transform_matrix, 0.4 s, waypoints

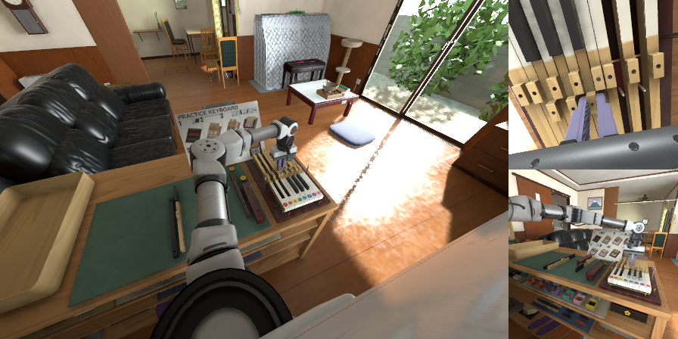R 743 -365 72, 0 0 -100, 0 100 0, 11. Base. Camera 245 -29 660, 65 -25 -72, -37 -93 0
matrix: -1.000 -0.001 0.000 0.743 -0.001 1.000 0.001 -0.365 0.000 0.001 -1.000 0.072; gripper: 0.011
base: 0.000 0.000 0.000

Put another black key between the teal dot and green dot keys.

matrix: -1.000 0.002 0.002 0.743 0.002 1.000 -0.003 -0.365 -0.002 -0.003 -1.000 0.071; gripper: 0.026
